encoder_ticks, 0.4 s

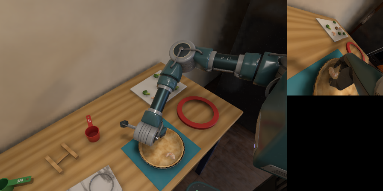R joints 84 6 -118 92 -99 99 -1, 435 -6 849, -1 -1 -100, 4 -100 1, 23, tips 15 20 124, 15 73 126, 6 43 74, -10 40 66, -21 39 59. Torso joints 744. Base. Camera 262 422 1603, 32 -62 -72, -89 -46 0
3000,2111,703,3099,920,3177,2031,23,15,20,124,15,73,126,6,43,74,-10,40,66,-21,39,59,744,0,0,2048

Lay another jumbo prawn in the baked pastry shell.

3034,2143,723,3131,946,3197,2032,23,15,20,124,15,74,126,6,44,74,-10,40,65,-21,40,59,744,0,0,2048
